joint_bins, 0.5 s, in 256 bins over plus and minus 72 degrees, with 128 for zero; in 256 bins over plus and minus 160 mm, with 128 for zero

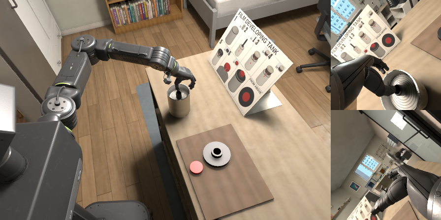R joints 17 25 -5 119 61 -37 75, 550 -130 286, 27 95 14, 96 -27 -1, 81, tips 13 -10 103, 18 89 104, 3 90 105, -11 90 102, -24 88 86. L joints 72 91 -75 110 67 -60 40, 469 464 143, -5 1 -100, -97 -25 5, 42, tips 13 -11 104, 20 -66 105, 5 -66 105, -8 -34 52, -18 -33 47. Torso joints 699. Base. Camera 446 -227 887, -7 61 -79, 100 -2 -10

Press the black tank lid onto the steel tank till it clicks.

128 128 128 128 128 128 128 255 128 128 128 128 128 128 128 128 128 128 128 128 128 128 128 131 123 133 132 128 119 140 148 128 132 128 128 125 128 128 124 129 128 128 130 128 128 128 128 128 128 128
